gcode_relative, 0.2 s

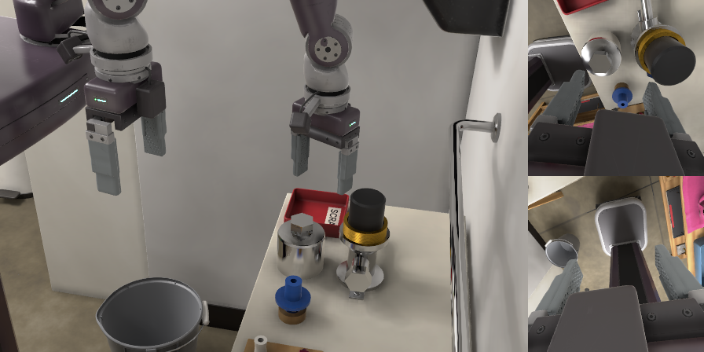R 286 12 318, 0 0 -100, 0 -100 0, 94. L 448 289 188, 1 0 -100, 96 -28 1, 76. Camera 731 -605 758, -34 78 -52, 92 40 1

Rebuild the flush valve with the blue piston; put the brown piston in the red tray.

T1 G91 G1 X0.5 Y0.0 Z-0.1
T2 G91 G1 X29.7 Y3.9 Z3.8 A0.2 B0.1 C-16.4 S75.9
